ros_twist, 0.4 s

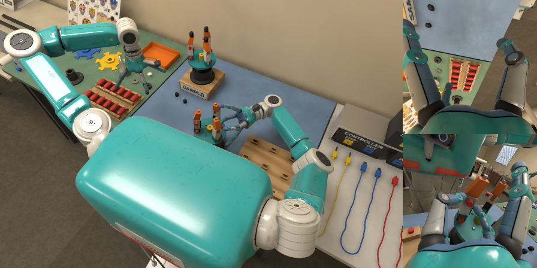R 349 18 175, -81 59 1, 53 74 -40, 23, tips 0 -18 123, 84 0 117, 0 18 124, -85 0 117. L 366 381 232, 0 0 -100, -59 -80 0, 117, tips 0 65 123, 97 0 108, 0 -65 124, -96 0 108. Base. Camera -176 -183 932, 50 28 -82, 46 -89 -2

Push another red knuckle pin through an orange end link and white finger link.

right_twist: {linear: {x: 0.046, y: -0.100, z: 0.022}, angular: {x: -0.15, y: -0.34, z: 0.08}}
right_gripper: {position: 0.024}
right_thumb: {thumb_x: 0.000, thumb_y: 0.000, thumb_z: 0.000}
right_index: {index_x: 0.013, index_y: 0.000, index_z: -0.009}
right_middle: {middle_x: 0.000, middle_y: 0.000, middle_z: 0.000}
right_ring: {ring_x: -0.020, ring_y: 0.000, ring_z: -0.015}
left_twist: {linear: {x: -0.042, y: -0.200, z: 0.015}, angular: {x: 0.00, y: 0.00, z: 0.56}}
left_gripper: {position: 0.090}
left_thumb: {thumb_x: 0.000, thumb_y: -0.015, thumb_z: 0.001}
left_index: {index_x: 0.000, index_y: 0.000, index_z: 0.000}
left_middle: {middle_x: 0.000, middle_y: 0.030, middle_z: 0.001}
left_ring: {ring_x: 0.000, ring_y: 0.000, ring_z: 0.000}
cmd_vel: {linear: {x: 0.000, y: 0.000}, angular: {z: 0.000}}
